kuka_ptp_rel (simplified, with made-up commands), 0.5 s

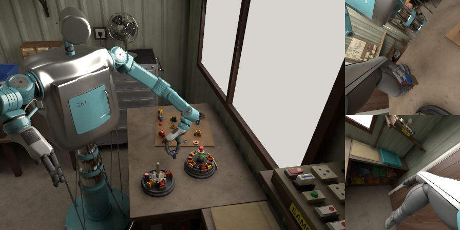R joints 59 65 -20 115 69 -99 31, 451 -374 437, 0 0 -100, 100 0 0, 96, tips 15 -12 123, 21 106 124, 4 106 125. L joints 38 41 -41 77 91 -80 -113, 446 236 93, 26 -16 -95, 53 85 0, 13, tips 15 -32 124, 23 -60 126, 6 -61 125. Torso joints 409. Base. Camera 1038 -567 960, -51 67 -54, 79 62 2

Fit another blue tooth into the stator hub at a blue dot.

R: PTP_REL {A1 0.11, A2 -0.06, A3 -0.04, A4 0.16, A5 -0.01, A6 -0.15, A7 0.15}
L: PTP_REL {A1 9.51, A2 -15.93, A3 -9.18, A4 -11.34, A5 -4.45, A6 -10.48, A7 -13.06}
L: GRIP(0.0)
